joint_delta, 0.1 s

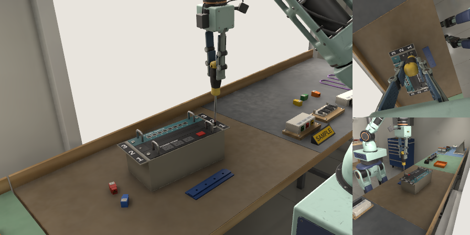R joints -24 41 -60 86 36 75 -118, 547 -124 291, -1 1 -100, -98 19 1, 31. Torso joints 452. Base. Camera -154 602 639, 70 -57 -44, -65 -76 -6

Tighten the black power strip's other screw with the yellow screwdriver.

R535471568494453479265469 B500500500
